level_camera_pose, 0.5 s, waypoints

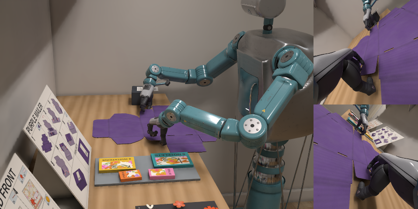R -42 617 1702, -6 98 -18, -33 -19 -92, 32, tips 16 14 109, 15 80 110, 6 44 74. L 9 617 1356, -11 98 15, 58 19 -79, 32, tips 16 -15 108, 16 -80 109, 6 -44 74. Base. Camera 627, 1 32 95, 100 -2 0
R490654676494598482467481408032t500500500i500500500m500500500 L502654589489598515558519421032t500500500i500500500m500500500 B500500500

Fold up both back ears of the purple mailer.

R490656674493598482466481408033t499500500 L502656591489598516558519421033t499501500
